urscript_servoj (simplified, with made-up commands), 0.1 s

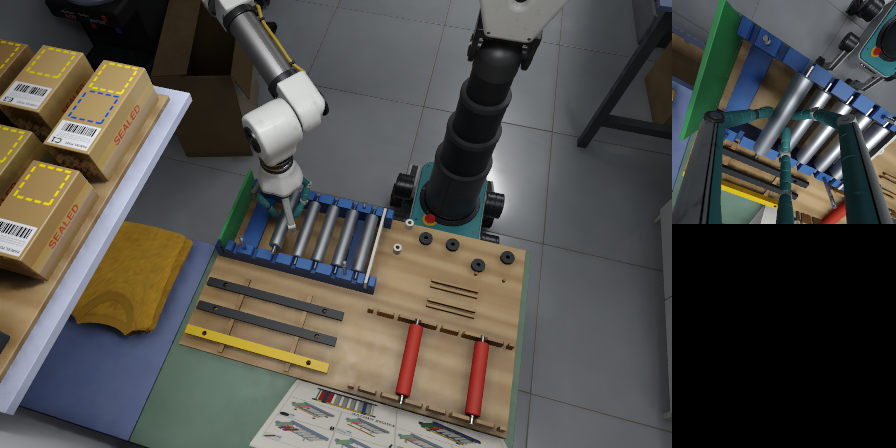R joints 79 73 -105 121 73 -70 -38, 444 -368 858, 0 0 -100, 1 100 0, 27, tips 0 -24 199, 14 12 197, -13 11 198. Torso joints 429. Base. Camera 921 -117 1765, -47 -14 -87, -26 96 -2
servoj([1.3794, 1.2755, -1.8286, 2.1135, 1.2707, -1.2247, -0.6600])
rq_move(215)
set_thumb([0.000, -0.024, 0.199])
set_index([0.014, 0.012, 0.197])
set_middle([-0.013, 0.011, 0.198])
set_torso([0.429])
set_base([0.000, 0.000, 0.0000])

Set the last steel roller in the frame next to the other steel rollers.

servoj([1.3769, 1.2747, -1.8295, 2.1145, 1.2642, -1.2206, -0.6558])
rq_move(237)
set_thumb([0.000, -0.015, 0.196])
set_index([0.011, 0.006, 0.196])
set_middle([-0.009, 0.005, 0.196])
